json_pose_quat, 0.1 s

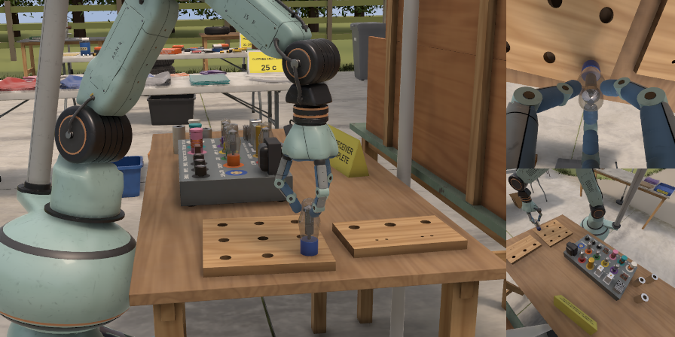R 206 -427 108, 0 1 -100, 75 -67 -1, 25, tips 0 -20 146, 18 11 146, -18 10 146. Base. Camera -421 -1279 459, 50 83 -26, 85 -52 -2
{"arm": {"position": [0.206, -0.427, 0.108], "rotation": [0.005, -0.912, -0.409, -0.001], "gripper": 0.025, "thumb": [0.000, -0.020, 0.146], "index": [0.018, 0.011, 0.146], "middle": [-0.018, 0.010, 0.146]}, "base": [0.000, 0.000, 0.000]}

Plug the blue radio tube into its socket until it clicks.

{"arm": {"position": [0.210, -0.424, 0.129], "rotation": [0.004, -0.912, -0.409, -0.001], "gripper": 0.010, "thumb": [0.000, -0.010, 0.141], "index": [0.004, 0.002, 0.139], "middle": [-0.003, 0.002, 0.139]}}
